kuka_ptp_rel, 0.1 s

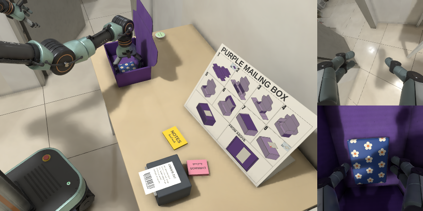R joints 44 -7 44 -6 -87 31, 634 -171 820, 2 -1 -100, 90 -44 2, 91, tips 0 -55 146, 12 54 147, -12 53 147. L joints -13 32 126 4 -74 95, 484 384 926, 63 26 -73, -9 -91 -40, 66, tips 0 42 145, 12 -41 147, -12 -41 146. Torso joints 752. Base. Camera 66 -905 1623, 47 45 -76, 69 -73 -1

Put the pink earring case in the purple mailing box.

R: PTP_REL {A1 -0.14, A2 -0.06, A3 1.32, A4 -0.05, A5 -1.18, A6 -0.08}
R: GRIP(91.7)
